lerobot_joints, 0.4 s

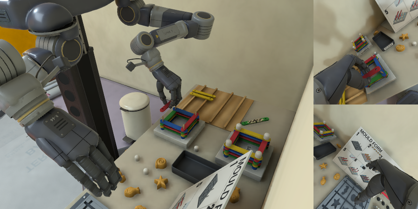R joints 98 74 -53 103 82 -92 -3, 371 -472 1053, 0 0 -100, 100 0 0, 96, tips 15 -12 123, 21 106 124, 4 106 125, -13 107 122, -28 104 102. L joints 9 77 -97 121 39 -98 100, 342 -29 904, 0 0 -100, -98 18 0, 14, tips 15 -31 124, 24 -60 126, 6 -60 126, -10 -41 64, -21 -39 58. Torso joints 546. Base. Camera 629 -660 1397, -38 72 -58, 90 43 -7
{"right_j1.pos": 98.4, "right_j2.pos": 73.9, "right_j3.pos": -53.2, "right_j4.pos": 103.3, "right_j5.pos": 82.2, "right_j6.pos": -91.7, "right_j7.pos": -3.1, "right_grip.pos": 100, "right_thumb_x.pos": 14.9, "right_thumb_y.pos": -12.0, "right_thumb_z.pos": 123.1, "right_index_x.pos": 21.1, "right_index_y.pos": 105.6, "right_index_z.pos": 124.2, "right_middle_x.pos": 3.9, "right_middle_y.pos": 106.3, "right_middle_z.pos": 125.3, "right_ring_x.pos": -12.5, "right_ring_y.pos": 106.7, "right_ring_z.pos": 121.6, "right_little_x.pos": -28.1, "right_little_y.pos": 104.4, "right_little_z.pos": 102.2, "left_j1.pos": 8.9, "left_j2.pos": 77.5, "left_j3.pos": -97.0, "left_j4.pos": 121.3, "left_j5.pos": 39.2, "left_j6.pos": -98.1, "left_j7.pos": 99.6, "left_grip.pos": 14, "left_thumb_x.pos": 14.8, "left_thumb_y.pos": -31.2, "left_thumb_z.pos": 124.2, "left_index_x.pos": 23.6, "left_index_y.pos": -59.9, "left_index_z.pos": 125.9, "left_middle_x.pos": 6.0, "left_middle_y.pos": -60.2, "left_middle_z.pos": 125.8, "left_ring_x.pos": -9.6, "left_ring_y.pos": -40.7, "left_ring_z.pos": 64.3, "left_little_x.pos": -21.2, "left_little_y.pos": -39.4, "left_little_z.pos": 58.3, "t1.pos": 545.7, "forward.pos": 0.0, "left.pos": 0.0, "turn_left.pos": 0.0}

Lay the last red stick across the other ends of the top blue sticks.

{"right_j1.pos": 98.4, "right_j2.pos": 73.9, "right_j3.pos": -53.2, "right_j4.pos": 103.3, "right_j5.pos": 82.2, "right_j6.pos": -91.7, "right_j7.pos": -3.2, "right_grip.pos": 100, "right_thumb_x.pos": 14.9, "right_thumb_y.pos": -12.0, "right_thumb_z.pos": 123.1, "right_index_x.pos": 21.1, "right_index_y.pos": 105.6, "right_index_z.pos": 124.3, "right_middle_x.pos": 3.9, "right_middle_y.pos": 106.3, "right_middle_z.pos": 125.3, "right_ring_x.pos": -12.6, "right_ring_y.pos": 106.7, "right_ring_z.pos": 121.6, "right_little_x.pos": -28.2, "right_little_y.pos": 104.3, "right_little_z.pos": 102.2, "left_j1.pos": 8.8, "left_j2.pos": 75.5, "left_j3.pos": -100.0, "left_j4.pos": 120.5, "left_j5.pos": 36.1, "left_j6.pos": -96.6, "left_j7.pos": 100.2, "left_grip.pos": 11, "left_thumb_x.pos": 15.1, "left_thumb_y.pos": -33.3, "left_thumb_z.pos": 124.5, "left_index_x.pos": 23.3, "left_index_y.pos": -58.8, "left_index_z.pos": 125.5, "left_middle_x.pos": 6.0, "left_middle_y.pos": -59.3, "left_middle_z.pos": 125.5, "left_ring_x.pos": -9.6, "left_ring_y.pos": -40.8, "left_ring_z.pos": 64.2, "left_little_x.pos": -21.0, "left_little_y.pos": -39.4, "left_little_z.pos": 58.3, "t1.pos": 545.7, "forward.pos": 0.0, "left.pos": 0.0, "turn_left.pos": 0.0}
